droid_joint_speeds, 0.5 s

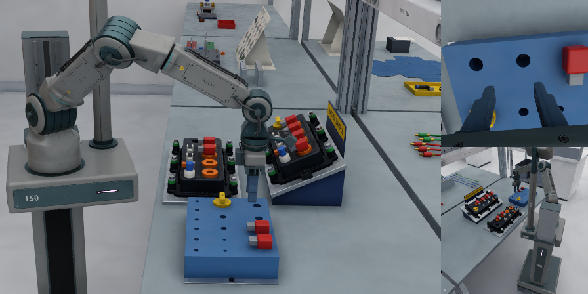R joints -27 47 40 82 -32 63 -3, 430 458 124, -1 -1 -100, 97 -25 -1, 44. Torso joints 556. Base. Camera 1747 -28 780, -89 27 -36, 28 96 3

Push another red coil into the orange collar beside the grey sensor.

[0.00, 0.26, -0.07, -0.53, -0.02, 0.21, -0.30, 0.60, 0.000, 0.000, 0.000, 0.000]
